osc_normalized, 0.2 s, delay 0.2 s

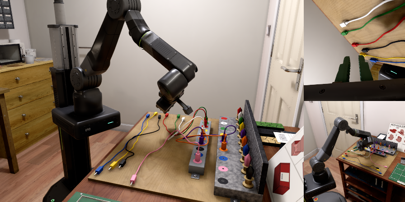R 506 133 98, -55 57 -61, -15 -78 -61, 17. Camera 1119 -547 407, -69 66 -30, 69 73 0

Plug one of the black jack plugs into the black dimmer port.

[-0.068, -0.007, -0.040, -0.118, 0.148, -0.149, 0.70]
